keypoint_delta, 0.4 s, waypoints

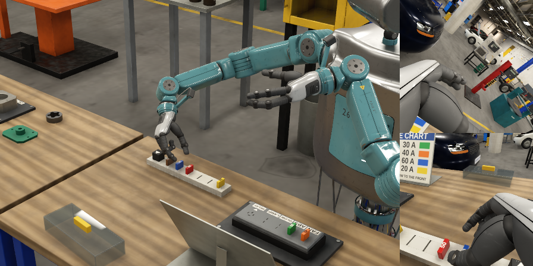R -58 963 1660, 50 76 -41, -63 0 -78, 24, tips 15 20 125, 15 74 125, 6 44 74. L 141 592 1342, -92 10 37, 35 -15 92, 96, tips 15 12 123, 21 -106 124, 4 -106 125. Base. Camera 1035, 0 47 88, 100 0 0

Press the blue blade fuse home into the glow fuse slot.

R496532504498502502498502502t500499500i500499500m500499500 L500500500 B500500500
